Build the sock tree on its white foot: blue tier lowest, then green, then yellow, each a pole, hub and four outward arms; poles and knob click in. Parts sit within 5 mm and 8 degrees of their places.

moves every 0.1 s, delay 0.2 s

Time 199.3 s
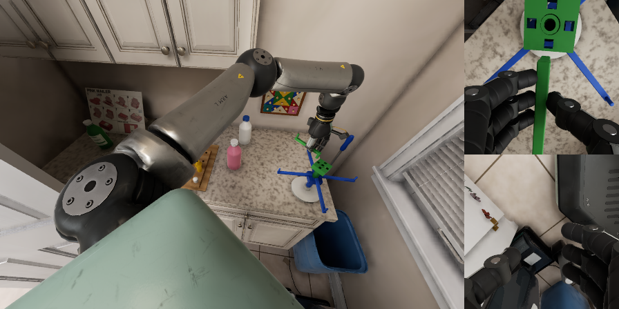C548 R560778176500600500428499570040t500470645i523528646m500528646r477528646e581632175 L589622368511599497420507440006t500512644i523488646m500488646r477489646e512537343 E545548

L500502495
L500502495500500499500
L500501495
L500501496500500499500
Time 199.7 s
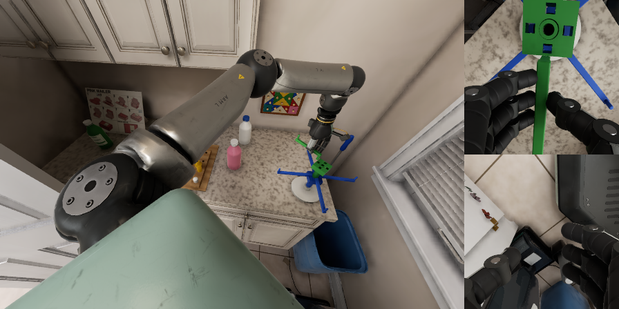C548 R560778176500600500428499570040t500470645i523528646m500528646r477528646e581632175 L589623366511599497420507440006t500512644i523488646m500488646r477489646e512537343 E545548

L501502495
L500503496
L500504497
L499504498
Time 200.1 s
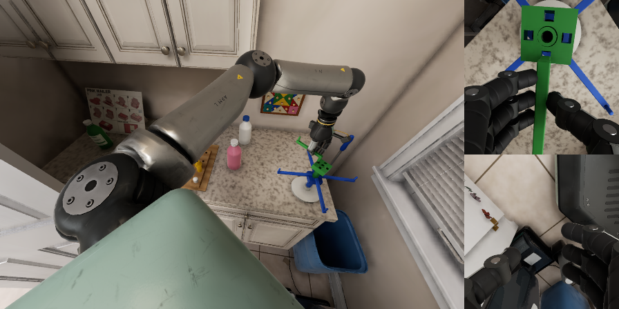C548 R560778176500600500428499570040t500470645i523528646m500528646r477528646e581632175 L590624365512599497420508440006t500512644i523488646m500488646r477489646e512537344 E545548

L499504499
L498504500
L498504500
L498504499
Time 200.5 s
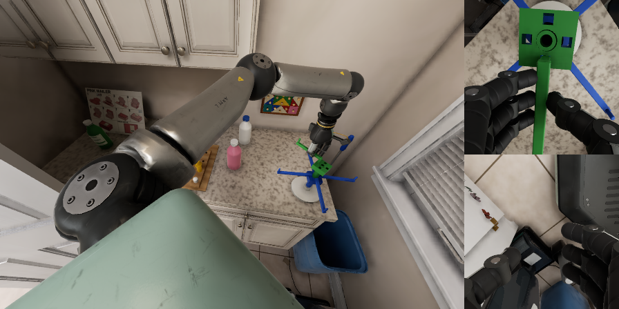C548 R560778176500600500428499570040t500470645i523528646m500528646r477528646e581632175 L591626364512599497420508440006t500512644i523488646m500488646r477489646e512539344 E545548

L498504499
L498505499
L498505500
L498504500
